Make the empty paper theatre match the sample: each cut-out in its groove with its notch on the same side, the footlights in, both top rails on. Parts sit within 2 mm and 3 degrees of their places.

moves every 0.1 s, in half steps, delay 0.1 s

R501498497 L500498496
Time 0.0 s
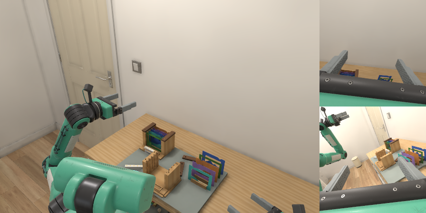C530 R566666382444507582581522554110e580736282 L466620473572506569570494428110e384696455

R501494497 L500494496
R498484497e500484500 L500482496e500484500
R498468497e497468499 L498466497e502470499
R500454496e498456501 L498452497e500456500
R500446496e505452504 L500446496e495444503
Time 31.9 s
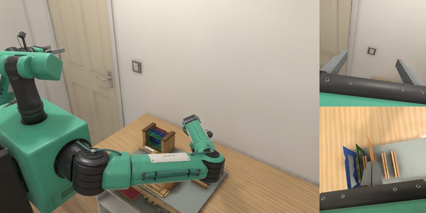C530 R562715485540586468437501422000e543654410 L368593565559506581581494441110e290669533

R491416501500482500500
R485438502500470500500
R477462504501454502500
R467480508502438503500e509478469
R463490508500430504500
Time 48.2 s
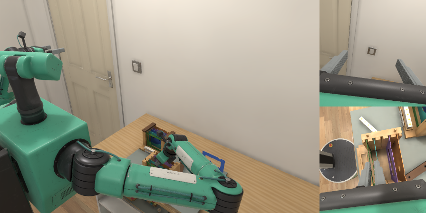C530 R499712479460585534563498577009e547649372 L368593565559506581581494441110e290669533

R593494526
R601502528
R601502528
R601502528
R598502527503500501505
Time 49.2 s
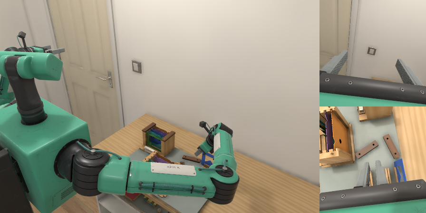C530 R552711494459584535563499578014e547650387 L368593565559506581581494441110e290669533

R579500523500502500506
R559500516
R536500509
R515498502
hold
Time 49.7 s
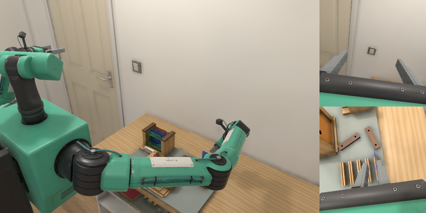C530 R570712500458584535563499577020e546652401 L369593565559506581581494441110e290669533

hold
hold
R499506498
R499514498
R499526498
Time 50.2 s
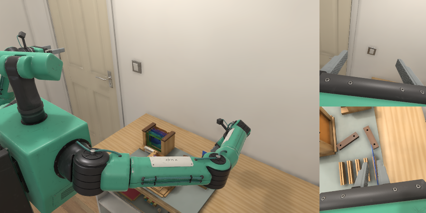C530 R571712500459584535563499577020e545652401 L368593565559506581581494441110e290669533

R501536497
R500540496
R498538497
R499530498
R499518498
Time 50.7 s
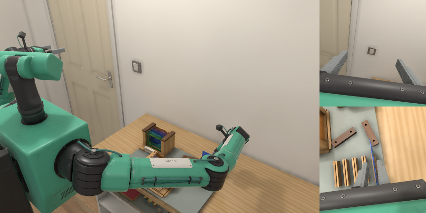C530 R571722500459584535563499577020e544656403 L368593565559506581581494441110e290669533

R498508497
hold
hold
R499498498502498499480
hold
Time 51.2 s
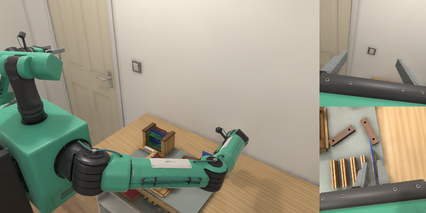C530 R571724500459584535563499577020e544658404 L368593565559506581581494441110e290669533

R499498498500500500500
hold
hold
hold
R499490498
R499478498
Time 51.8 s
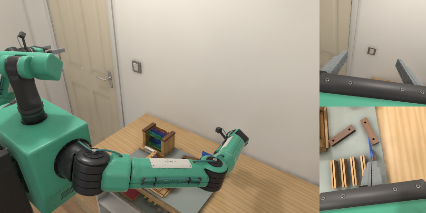C530 R571724500459584535563499578000e544658404 L368593565559506581581494441110e290669533

R501460497
R498442497
R489426497
R475424494499500498500
R456434489e512464465
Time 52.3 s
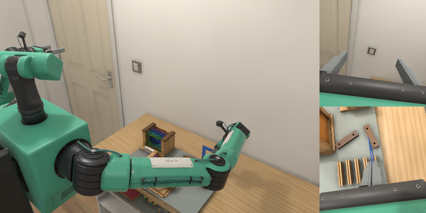C530 R570713500459584535563499578000e545653400 L369593565559506581581494441110e290669533

R435448485499500498500
R418462484497500499500
R405472482496500498500
R402476480
R400476481499498498500
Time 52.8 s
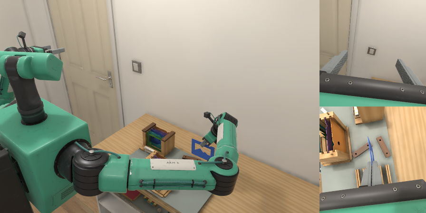C530 R552700497462586533563499577000e548645388 L368593565559506581581494441110e290669533

R402476480498498497500
R402476480
R402476480497500499500
R402476480496500498500
R404476481e501482502
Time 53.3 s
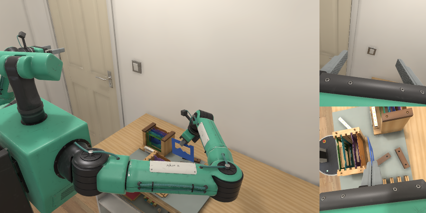C530 R526694492464588532563498578000e548642381 L368593565559506581581494441110e290669533

R407478481499500498500
R420486483497500499500
R435494485497498499500
R457500491
R477504493500500500500
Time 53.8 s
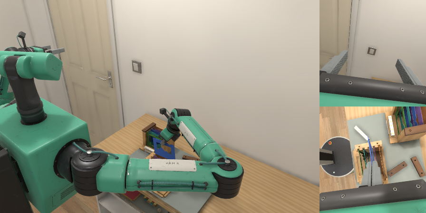C530 R503690488466589530563498578000e548639382 L368593565559506581581494441110e290669533

R492504495
hold
hold
R499508498
R499520498498500501500
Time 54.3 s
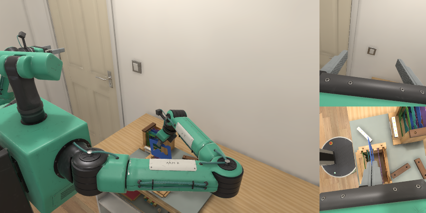C530 R500691487466589530563498578000e548639382 L368593565559506581581494441110e290669533

R499522498
R499518498
R498516497
R498512497
R499508498
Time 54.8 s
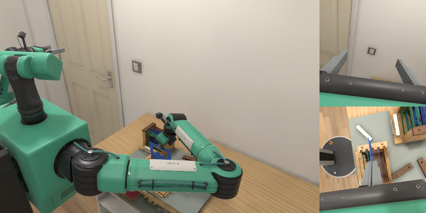C530 R500696487465589529563499578000e548642383 L368593565559506581581494441110e290669533

R498506501
R497508499503500501500
R501510497504500502500
R501514495504500507500
R503518493507500508500
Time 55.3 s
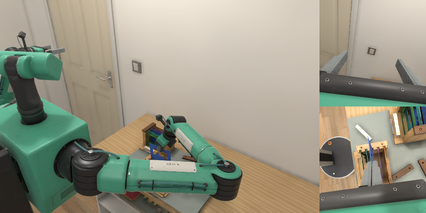C530 R500699487465589530563499578000e548643382 L368593565559506581581494441110e290669533

R505526492508500509500
R506538494507500508500
R504554495506500506500e496524493
R502564496e497522502
R501564497
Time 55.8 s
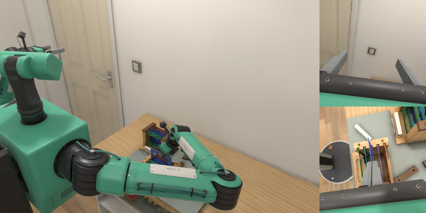C530 R501708486459584535563499578000e547648378 L368593565559506581581494441110e290669533

R501556497
R499540498
R499520498
R499508498
hold
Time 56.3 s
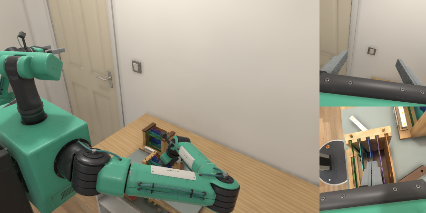C530 R502721486459584535563499578000e547653379 L368593565559506581581494441110e290669533

R501498497
hold
R501498497500500500510
R499498498500500500509
hold
hold
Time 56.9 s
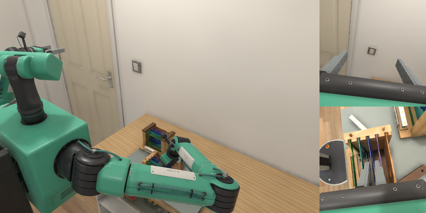C530 R502722486459584535563499578009e547653379 L368593565559506581581494441110e290669533

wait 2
R501490497
R499478498
R497458499500502500500
R494442501499504498500
R482444509495514496500
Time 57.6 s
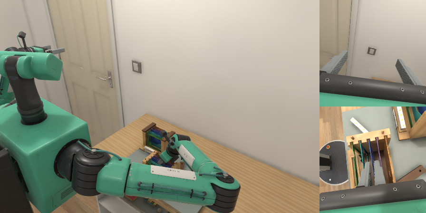C530 R502717487459584535563499577008e547652378 L368593565559506581581494441110e290669533

R463456520493528492512
R441484531487542489500
R426506540482554485529
R417518545477562486500e485502638
R415522544477566488528
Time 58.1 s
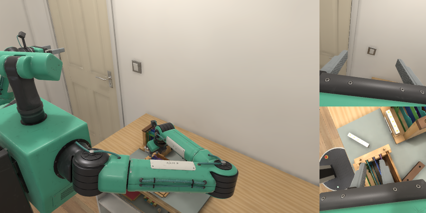C530 R490710493477590536583499555041e547648392 L368593565559506581581494441110e290669533

R415526542478564490500
R420530534478560495528
R437540527482548497500
R453552519487534498516
R475562506493518500500
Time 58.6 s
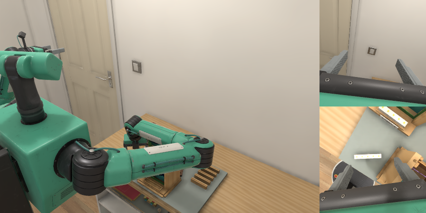C530 R469718504500597523600499504094e536654427 L368594565559506581581494441110e290669533

R490562499498508501504e482532513
R498548497
R501530497
R501514497
hold
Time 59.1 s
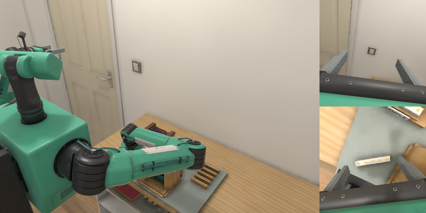C530 R465732506502598520600499495110e531662432 L368593565559506581581494441110e290669533

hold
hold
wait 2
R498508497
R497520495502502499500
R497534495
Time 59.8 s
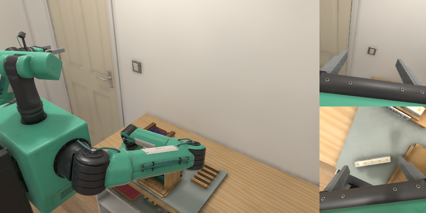C530 R465733506502598520600499495110e531663432 L368593565559506581581494441110e290669533

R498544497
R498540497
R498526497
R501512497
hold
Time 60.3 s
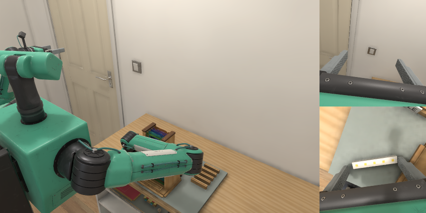C530 R465743505502598521600499494110e529668431 L368593565559506581581494441110e290669533

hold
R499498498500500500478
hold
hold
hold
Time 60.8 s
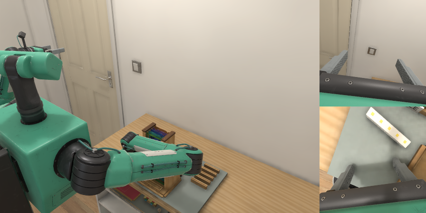C530 R465743505503598521600499494088e529669431 L368593565559506581581494441110e290669533

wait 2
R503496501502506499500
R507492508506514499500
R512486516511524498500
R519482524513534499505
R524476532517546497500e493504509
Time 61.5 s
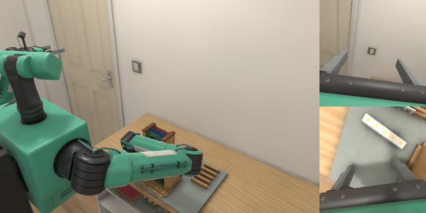C530 R466742508506597524599498484088e529669431 L368593565559506581581494441110e290669533

R530472538521554492504
R532470541521556488500
R533472539519556489504
R529474532516550488500
R524478525512542488509
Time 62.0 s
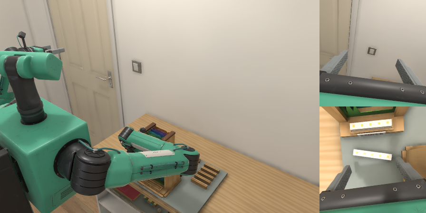C530 R474735518526591533580499440101e526672435 L368593565559506581581494441110e290669533

R516484516508530490500
R510490508506518494500
R505494504
R502496499502502499500
hold
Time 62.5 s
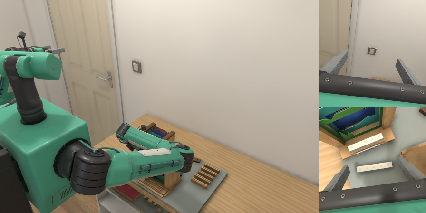C530 R478732523540586532563500422110e521673440 L368593565559506581581494441110e290669533

hold
R501508497
R498520497
R498534497
R498544497
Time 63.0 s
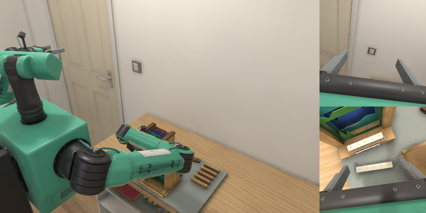C530 R477734523540586532563500422110e521674440 L368593565559506581581494441110e290669533

R498540497
R501526497e495506503
R501510497
hold
hold
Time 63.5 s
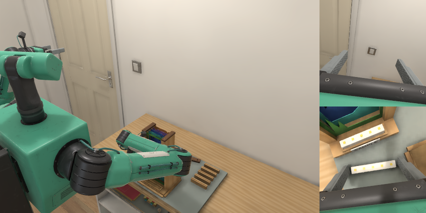C530 R477742523540586532563500422110e519677439 L368594565559506581581494441110e290669533

R501498497500500500478
hold
hold
hold
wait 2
R499490498
